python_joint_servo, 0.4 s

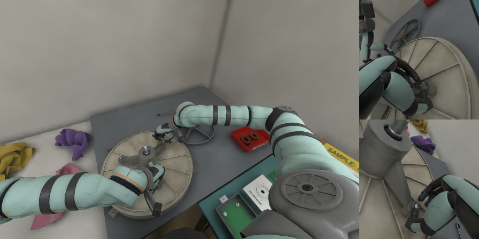R joints 51 67 -56 112 81 -56 28, 477 -190 68, 0 0 -100, 72 70 0, 11, tips 15 23 91, 15 56 91, 6 37 62. L joints 78 24 -83 120 62 -81 88, 319 -98 70, -1 0 -100, -60 80 1, 10, tips 15 -23 90, 15 -55 91, 6 -36 62. Torso joints 277. Base. Head -30 38. Camera 116 -43 561, 62 -39 -68, -49 -87 5
right.servo_j([0.891, 1.168, -0.970, 1.956, 1.422, -0.973, 0.482])
right.gripper.move(0.011)
right.move_thumb(0.015, 0.023, 0.091)
right.move_index(0.015, 0.056, 0.091)
right.move_middle(0.006, 0.037, 0.062)
left.servo_j([1.353, 0.424, -1.447, 2.088, 1.074, -1.412, 1.542])
left.gripper.move(0.010)
left.move_thumb(0.015, -0.023, 0.090)
left.move_index(0.015, -0.055, 0.091)
left.move_middle(0.006, -0.036, 0.062)
torso.move(0.277)
base.move(0.000, 0.000, 0.000)
head.move(-0.517, 0.666)

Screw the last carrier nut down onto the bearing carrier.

right.servo_j([0.893, 1.165, -0.972, 1.955, 1.421, -0.976, 0.484])
right.move_index(0.015, 0.056, 0.092)
left.servo_j([1.351, 0.286, -1.457, 2.080, 1.183, -1.926, 2.237])
left.gripper.move(0.003)
left.move_thumb(0.015, -0.026, 0.091)
left.move_index(0.016, -0.048, 0.092)
head.move(-0.519, 0.665)
